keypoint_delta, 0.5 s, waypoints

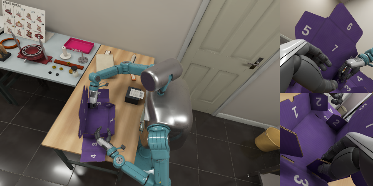R -175 1018 649, 0 100 -1, -8 -1 -100, 0, tips 15 39 124, 22 50 125, 5 52 124. L -76 961 441, -7 11 99, 97 24 5, 33, tips 12 -21 124, 21 -69 125, 4 -69 125. Base. Camera 1070, 13 77 62, 99 -16 0

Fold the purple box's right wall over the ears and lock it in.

R500507500501499507500500498t503534482i496472482m500493497 L505502500495495501504498501t503497500i500499500m500500500 B500500500
